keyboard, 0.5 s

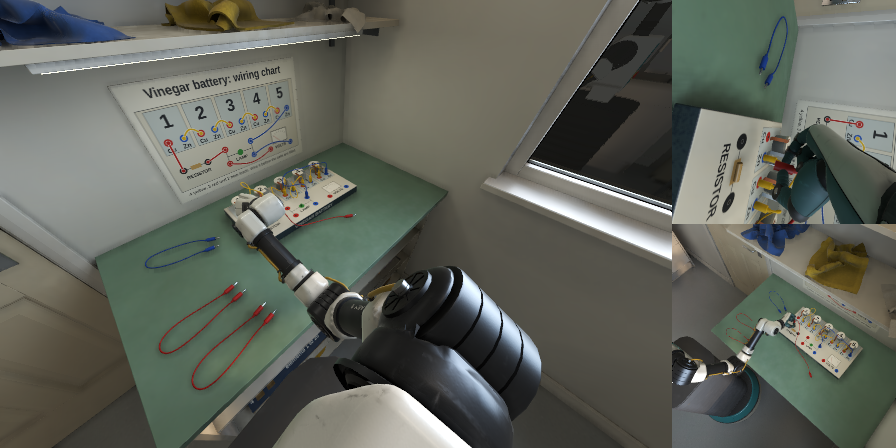R -275 541 593, 2 62 78, -100 1 2, 1, tips 18 35 106, 19 57 107, 6 45 62, -10 43 56, -22 42 51. Base. Head -50 45. Camera 1483, 1 72 70, 100 -1 0

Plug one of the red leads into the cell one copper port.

> a55 f19 w15 q1 x1
